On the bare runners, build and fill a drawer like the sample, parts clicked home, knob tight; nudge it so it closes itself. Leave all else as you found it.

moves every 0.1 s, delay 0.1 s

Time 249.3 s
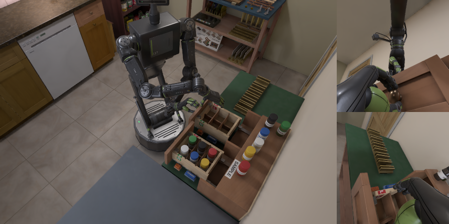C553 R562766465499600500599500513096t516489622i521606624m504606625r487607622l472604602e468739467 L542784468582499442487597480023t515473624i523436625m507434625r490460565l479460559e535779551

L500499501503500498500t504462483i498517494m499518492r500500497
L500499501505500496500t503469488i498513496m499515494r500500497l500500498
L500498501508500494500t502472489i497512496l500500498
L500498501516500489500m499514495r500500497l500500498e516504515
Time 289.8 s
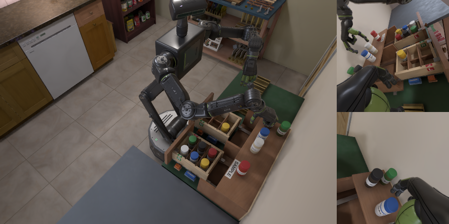C553 R616730405500600501600500504072t515503624i524590625m507591625r490540566l479539560e528716418 L608740489499600498522502598049t515485624i524421625m506421625r490460566l478461559e630720582

R516507488499490500500
R506514496499496500500
R499512499
L498499500
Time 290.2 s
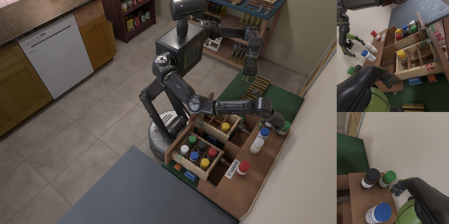C553 R620734401500600500599500513072t515503624i524590625m507591625r490540566l479539560e533714422 L608740489499600498522502598049t515485624i524421625m506421625r490460566l478461559e630720582

hold
hold
R499504501t500506500i500496500m500495500
R499509501500500499500i500495500
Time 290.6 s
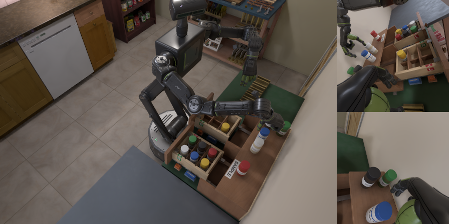C553 R620735401500600500599500513071t515504624i524590625m507590625r490540566l479539560e533715421 L608740489499600498522502598049t515485624i524421625m506421625r490460566l478461559e630721582

R499513500t500506500m500495500
R498514500t500505500i500495500m500495500
R498513500t500505500i500495500m500495500
R499509501t500505500i500495500m500495500
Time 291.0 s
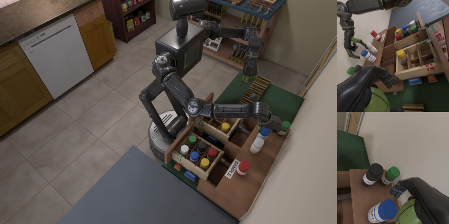C553 R620741401501600500599499513057t515511624i524583625m507583625r490540566l479539560e531719421 L608740489499600498522502598049t515485624i524421625m506421625r490460566l478461559e630721582

R499504501t500504500i500495500m500495500
Rt500504500i500495500m500495500
Rt500504500i500495500m500495500
Rt500504500i500495500m500495500
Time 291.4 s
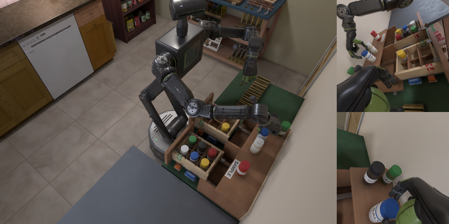C553 R620742401501600500599499513046t515516624i524577625m507577625r490540566l479539560e531720421 L608740489499600498522502598049t515485624i524421625m506421625r490460566l478461559e630721582

Rt500504500i500495500m500495500
Rt500504500i500495500m500495500
Rt500504500i500495500m500495500
Rt500499500i500497500m499500500
Rt500507499i499497499m499497499l500500499
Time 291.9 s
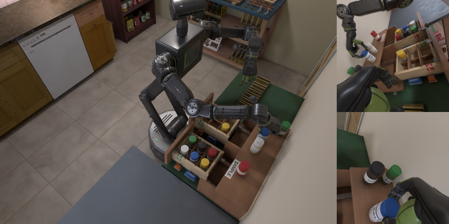C553 R620742401501600500599499513039t515518624i524571626m506572625r490540566l479539560e531720421 L608740489499600498522502598049t515485624i524421625m506421625r490460566l478461559e630721582

Rt501515497i499494498m500494498r500500497l500500497
Rt501522495i499491498m500491497l501500497
Rr500500497
Ri499489498m500490497r500500497l501501498
R498498501l501501498
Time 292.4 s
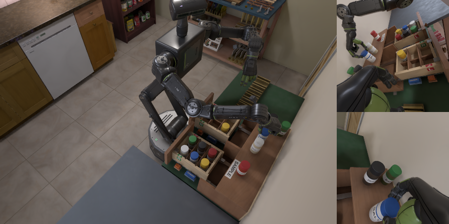C553 R620742401501600500599499513035t515521624i524571625m506571625r490540563l479539557e531720421 L608740489499600498522502598049t515485624i524421625m506421625r490460566l478461559e630721582

R498491501t502519496r500500497l500500498
R496485503t502520496r500500497l500500498
R485485512e487501492
R471492521r500501498l500501498e472513485
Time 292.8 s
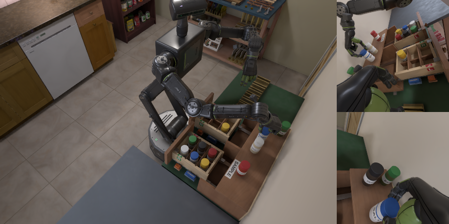C553 R619739402501600500599499513035t515521624i525571625m507571625r490540559l479540554e529719419 L608740489499600498522502598049t515485624i524421625m506421625r490460566l478461559e630720582

R460499527
R456505531
R455507532r500501499l500501498
R456507533
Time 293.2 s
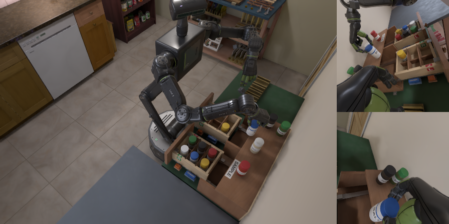C553 R603739414501600499599499513035t515521624i525571625m507571625r490541558l478541552e512729413 L608740489499600498522502598049t515485624i524421625m506421625r490460566l478461559e630721582

R456507533
R456507533t503520495r499501499
R456507532
R457508532
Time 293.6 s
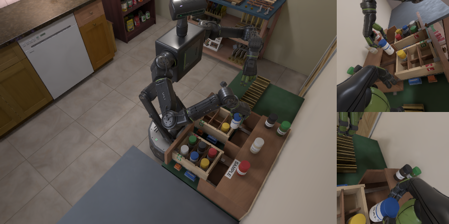C553 R584743427501600499599499513035t516521624i525571625m507571625r490542557l478542551e496734411 L608740489499600498522502598049t515485624i524421625m506421625r490460566l478461559e630721582

R460510530
R465512526
R478515516
R492516506
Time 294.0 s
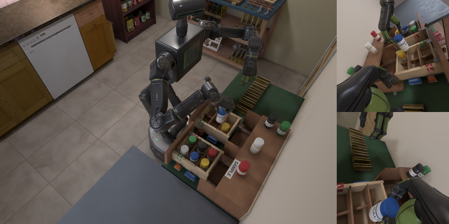C553 R569747439501600500599499513035t516521624i525571625m507571625r490542556l478542551e483737411 L608740489499600498522502598049t515485624i524421625m506421625r490460566l478461559e630721582

R499510501
hold
R500499501
hold
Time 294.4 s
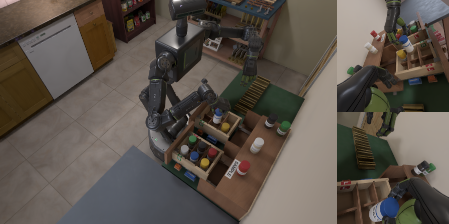C553 R568751439500600500599500513035t516521624i525571625m507571625r490542556l478542551e481738412 L608740489499600498522502598049t515485624i524421625m506421625r490460566l478461559e630721582

R499500501
R498505501
R497511501501500500500
R497519501501500501500
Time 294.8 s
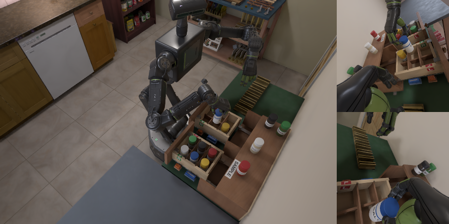C553 R568753439500600500599500514035t516521624i525571625m507571625r490542556l478542551e480739413 L608740489499600498522502598049t515485624i524421625m506421625r490460566l478461559e630721582

R498525500
R499528500
R499528501t500520495r500501499
R499524501
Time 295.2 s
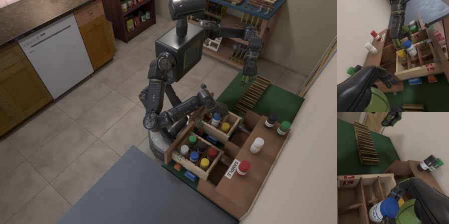C553 R567764439499600501599501514035t516521624i525571625m507571625r490542556l478542551e476743415 L608740489499600498522502598049t515485624i524421625m506421625r490460566l478461559e630721582

R500519501
R500513501
R499508501
R499503501
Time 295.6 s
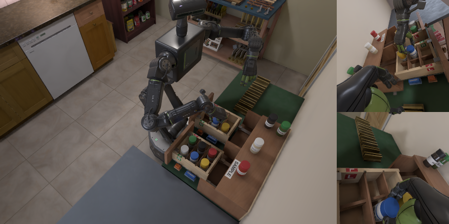C553 R567772439499600501599500514035t515521624i525571625m507571625r490543556l478542551e474745416 L608740489499600498522502598049t515485624i524421625m506421625r490460566l478461559e630721582

hold
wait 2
Rt501510498i499495499m500495499
R500499501t501500500i500500501m500499500
Rt500498500i500502500m500502500
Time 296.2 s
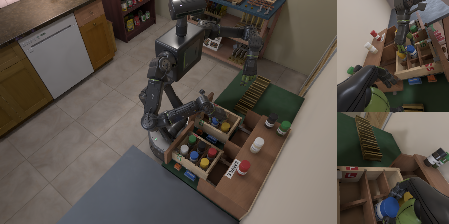C553 R567772439500600501599500513036t515520624i525571625m507571625r490543556l478542551e474745416 L608740489499600498522502598049t515485624i524421625m506421625r490460566l478461559e630721582

R499497501t500496500i500504500m500504500
R499491501t500491500i500512499m500511500r500499502l500499501
R500483499t500483500i499519500m500519500r500497503l501497503
R501475492500503500500t500487500i499515500m500515500r500498506l501498505
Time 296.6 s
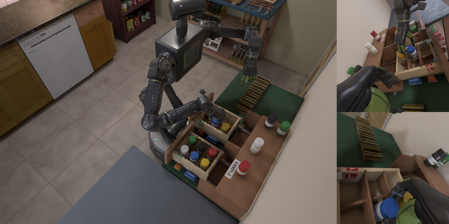C553 R567770439499600501599500513050t515513624i525579626m507578625r490542557l478541551e475744416 L608740489499600498522502598049t515485624i524421625m506421625r490460566l478461559e630721582

R503471482500506500500i499508500r500499504
R506472468500509500500t500499500r500500503l500500503
R508477459500511500500r500500502l500501503
R509479455500512500500r500500502
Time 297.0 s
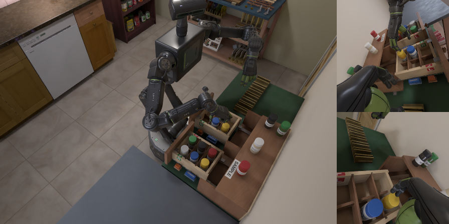C553 R569759429500600501600500503072t515503624i524591626m507590625r490540562l478539556e478739413 L608740489499600498522502598049t515485624i524421625m506421625r490460566l478461559e630721582

R509479454499512500500r500500502l500500502
R509479455499513500500r500500502
R508479455499513500500r500500502l500500501
R508480455499513500500r500500502l501500501
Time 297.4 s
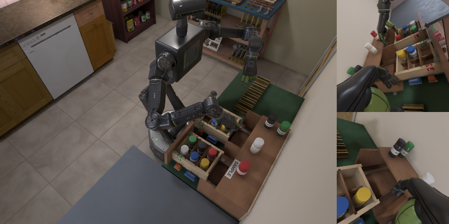C553 R574751409500600501599501485072t515503625i524591626m507591625r490540564l478539558e483735411 L608740489499600498522502598049t515485624i524421625m506421625r490460566l478461559e630721582

R509480455499513499500
R509480455499512500500
R509479455499512500500
R509479455499513500500
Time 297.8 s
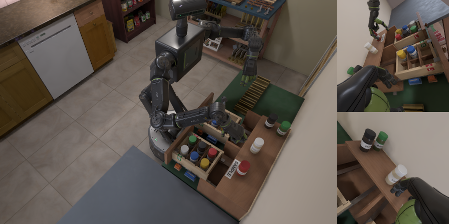C553 R578743389500600501594501467072t515503625i524591626m507591625r490540566l479540559e492729409 L608740489499600498522502598049t515485624i524421625m506421625r490460566l478461559e630721582

R509480455499513500500
R509479455499512500500
R509480456499512500500
R509485459499512500500
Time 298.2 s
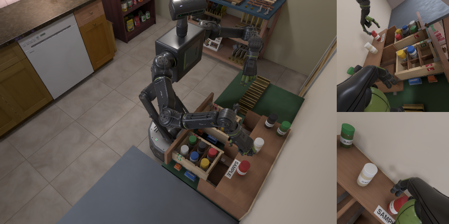C553 R582734368500600501586501450072t515503625i524591626m507591625r490540566l479540559e504720409 L608740489499600498522502598049t515485624i524421625m506421625r490460566l478461559e630720582

R508491464498511500500
R504501479
R501510493499502499500
R499509500
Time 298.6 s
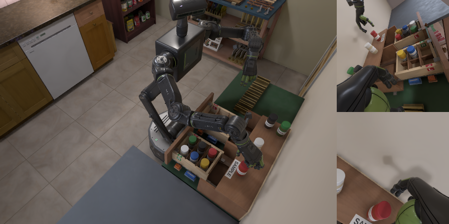C553 R585733356500600501580501440072t515503625i524591626m507591625r490540566l479540559e510716410 L608740489499600498522502598049t515485624i524421625m506421625r490460566l478461559e630720582

hold
R499499501499500500500
hold
R500500502t500505500i500496500m500495500
